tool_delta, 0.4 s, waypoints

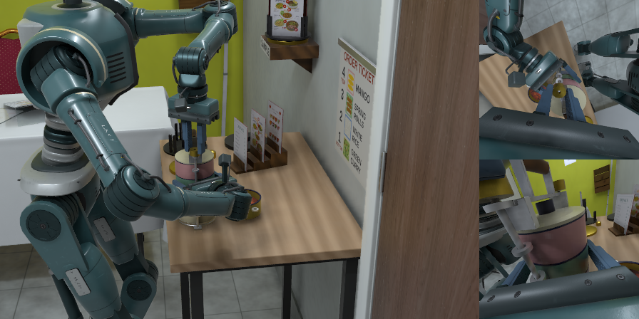R -115 704 1459, -50 12 86, 86 0 50, 95. L -109 590 1403, 0 100 0, -89 0 47, 24. Base. Camera 812, 0 41 91, 100 1 0

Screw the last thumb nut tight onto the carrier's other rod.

R500500500500500500495 L500500501500500603494 B500500500
